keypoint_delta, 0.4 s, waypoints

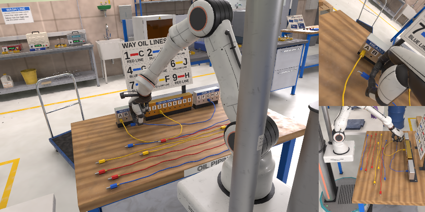R -148 549 1016, -1 100 -8, -41 7 91, 0, tips 24 56 154, 27 75 156, 9 64 91, -14 60 81, -31 59 73. Base. Camera 590, -3 41 91, 100 6 0

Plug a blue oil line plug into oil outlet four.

R534488496492500502501500505t501505498i500496498m500500499r500500500l501500500 B500500500
